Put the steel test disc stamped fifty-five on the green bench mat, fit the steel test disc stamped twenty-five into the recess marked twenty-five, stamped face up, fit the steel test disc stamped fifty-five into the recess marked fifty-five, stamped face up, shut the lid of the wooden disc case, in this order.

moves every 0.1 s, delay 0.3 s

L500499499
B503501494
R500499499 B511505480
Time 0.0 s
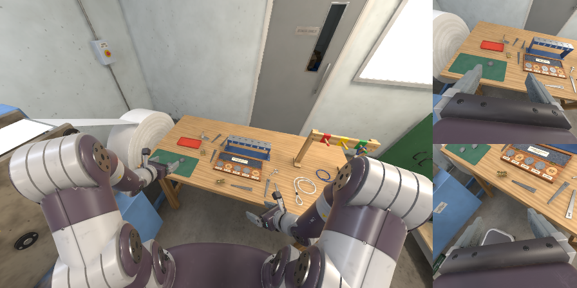C543 R547664319463573557587506548094e566552281 L444635364520550584597504475094e446545286

L500500501 B521509462
B529512447
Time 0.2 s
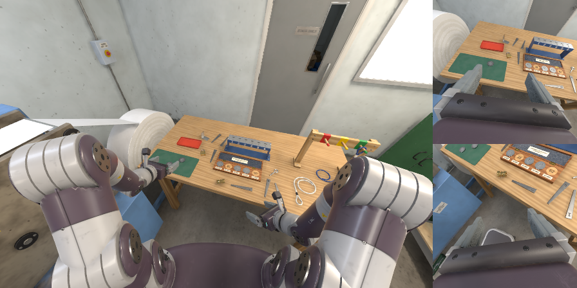C543 R547664320463573557587506549094e565553282 L444635364520550584597504475094e445545286

B534513439
B533513440
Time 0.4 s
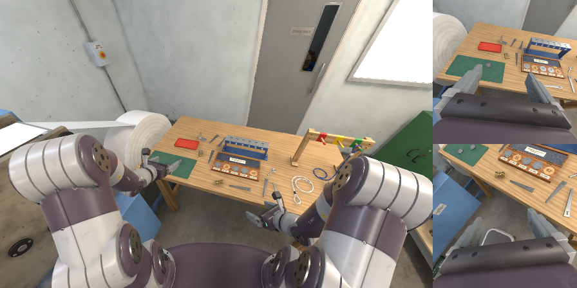C543 R547663320463573557587506548094e565552283 L444634364520550585597504475094e445545288

B529511448
L502498497 B520508464
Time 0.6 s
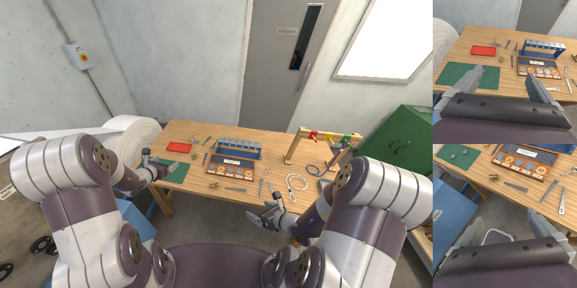C543 R547664319463574557587506548094e566552280 L444635364520550584597504475094e446545283

B510504482
hold
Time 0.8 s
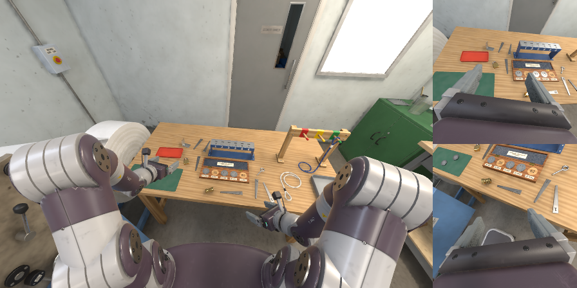C543 R547664318463574557587506548094e567552279 L444636363520551584597504475094e447545284

hold
hold
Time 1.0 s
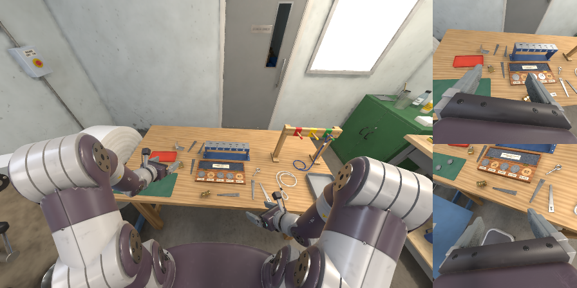C543 R547664318463574557587506548094e566552279 L444636363520550584597504475094e446545284

hold
hold
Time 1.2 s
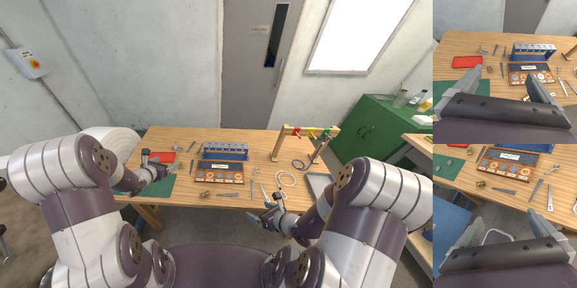C543 R547663319463573557587506548094e566552281 L444635363520550584597504475094e446545286

hold
hold
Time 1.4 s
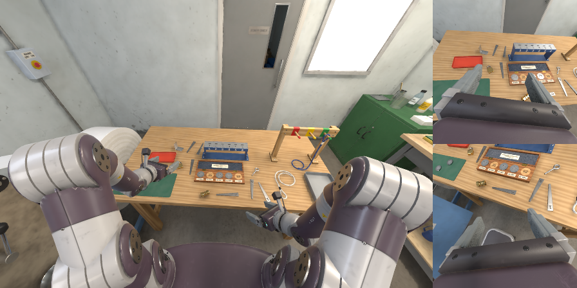C543 R547664319463573557587506549094e566552281 L444635364520550584597504475094e446545287

hold
R498502509501499500490 L505506503500503500490
